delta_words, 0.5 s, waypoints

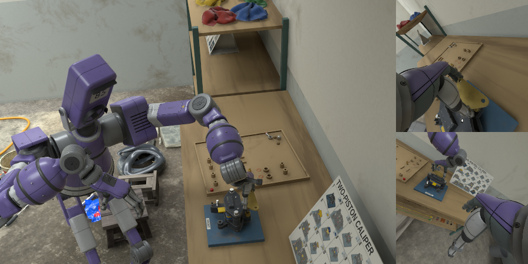R -298 925 1003, 1 100 0, 99 -1 -14, 96, tips 15 -12 123, 21 106 124, 4 106 125, -13 107 122. L 96 1081 1191, 4 100 -3, -29 -2 -96, 83, tips 15 1 125, 24 -98 126, 6 -95 126, -10 -43 56. Base. Camera 2014, -4 55 83, 100 7 0

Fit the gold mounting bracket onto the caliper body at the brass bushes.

R right 0 L right 2 down 1 tipaway 1 close 15t501485501i498507501m501508500r500501500 B500500500
